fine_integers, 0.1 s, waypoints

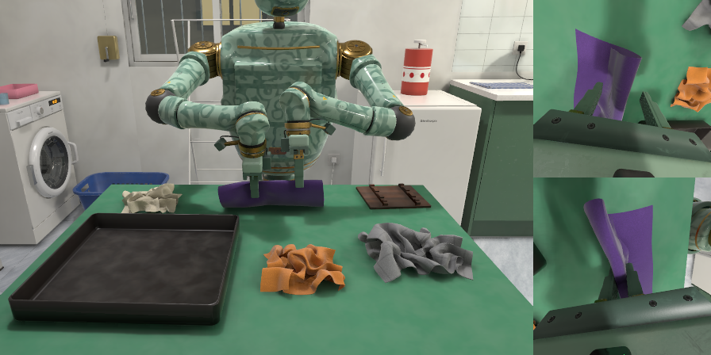R 457 -46 59, -25 1 -97, -97 -3 25, 15. L 456 70 89, 22 4 -97, 97 2 22, 66. Base. Camera 1461 57 479, -93 -7 -36, -7 100 -1
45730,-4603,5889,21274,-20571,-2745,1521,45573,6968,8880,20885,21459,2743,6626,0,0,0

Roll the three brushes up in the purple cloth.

45781,-4640,5947,21375,-20569,-2699,714,46058,6972,8375,22437,23327,-1050,6626,-7,45,-2
